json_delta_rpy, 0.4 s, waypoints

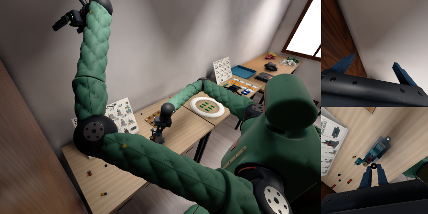R 608 -119 168, 21 5 -98, -82 -54 -20, 16. L 1008 77 788, 87 18 -47, 7 -97 -24, 110. Base. Camera 297 570 950, 33 -73 -60, -89 -46 6

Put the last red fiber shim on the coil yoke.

{"right": {"position": {"x": 13.3, "y": -4.5, "z": -32.2}, "rotation": {"roll": 0.1, "pitch": 0.1, "yaw": 0.4}, "grip": 0.13}, "left": {"position": {"x": 0.0, "y": -1.4, "z": 0.2}}}
